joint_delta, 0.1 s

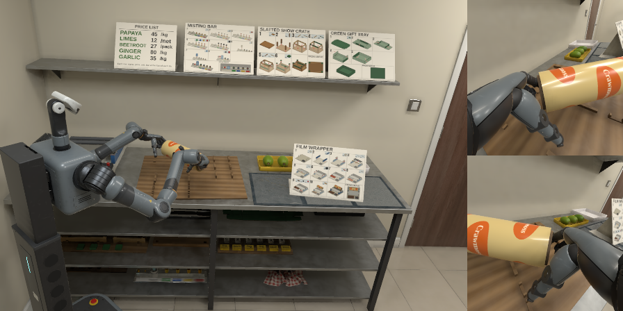R joints 37 29 -21 92 35 -61 50, 724 -122 163, 16 50 -85, 99 -12 12, 66, tips 17 -13 122, 28 96 125, 6 44 75, -13 40 67. L joints 35 27 -13 92 37 -66 41, 719 166 163, 14 -51 -85, -99 -11 -9, 72, tips 17 13 122, 29 -107 123, 6 -44 75, -13 -40 67. Torso joints 676. Base. Camera -589 -1430 1131, 70 56 -43, 64 -76 6

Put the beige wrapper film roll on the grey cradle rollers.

R500501499506499501497499t500501500i500499500m500500500r500500500 L499501498506499500498501t500500500i501495498m500500500r500500500 B500500514
